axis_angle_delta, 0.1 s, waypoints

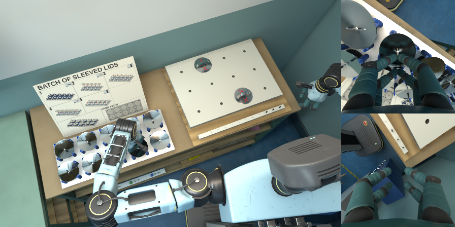R 398 -299 1006, 0 0 -100, 94 -35 0, 25, tips 18 -21 131, 19 21 131, -19 21 131, -19 -21 131. L 315 451 900, 0 0 -100, -70 71 0, 0, tips 19 6 131, 19 -10 131, -19 -6 131, -19 4 131. Base. Camera 0 321 2057, 35 -4 -93, -10 -99 0

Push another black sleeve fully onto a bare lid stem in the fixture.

right position: 0.0 0.0 0.0; rotation: 0.93 0.09 0.35 0.7; gripper: 2.6; thumb: 0.0 0.0 0.0; index: 0.0 0.0 0.0; middle: 0.0 0.0 0.0; ring: 0.0 0.0 0.0
left position: 0.0 0.0 0.0; rotation: 0.95 -0.06 -0.32 0.5; gripper: 0.0; thumb: 0.0 -1.3 -0.6; index: 0.0 2.0 -1.0; middle: 0.0 1.7 -0.9; ring: 0.0 -1.8 -1.0
base: 0.0 0.0 0.0
